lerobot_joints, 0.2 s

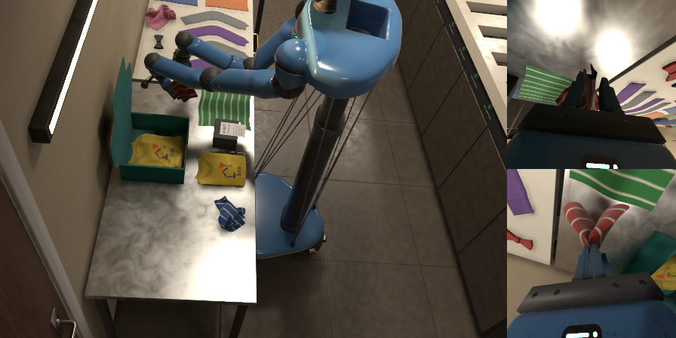R joints -13 26 91 -5 -113 -33, 576 -122 172, 7 -7 -99, -68 72 -10, 2. L joints -21 54 26 23 -84 -121, 619 -86 118, -19 -35 -92, 67 -73 14, 30. Torso joints 733. Base. Camera 53 1448 1653, 4 -62 -79, -96 -23 13
{"right_j1.pos": -13.0, "right_j2.pos": 25.8, "right_j3.pos": 90.6, "right_j4.pos": -5.5, "right_j5.pos": -113.2, "right_j6.pos": -32.6, "right_grip.pos": 2, "left_j1.pos": -21.1, "left_j2.pos": 54.2, "left_j3.pos": 25.9, "left_j4.pos": 23.3, "left_j5.pos": -83.7, "left_j6.pos": -120.9, "left_grip.pos": 32, "t1.pos": 732.8, "forward.pos": 0.0, "left.pos": 0.0, "turn_left.pos": 0.0}

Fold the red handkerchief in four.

{"right_j1.pos": -13.0, "right_j2.pos": 25.8, "right_j3.pos": 90.6, "right_j4.pos": -5.5, "right_j5.pos": -113.2, "right_j6.pos": -32.6, "right_grip.pos": 2, "left_j1.pos": -21.3, "left_j2.pos": 55.5, "left_j3.pos": 22.4, "left_j4.pos": 23.4, "left_j5.pos": -81.6, "left_j6.pos": -121.6, "left_grip.pos": 32, "t1.pos": 732.8, "forward.pos": 0.0, "left.pos": 0.0, "turn_left.pos": 0.0}
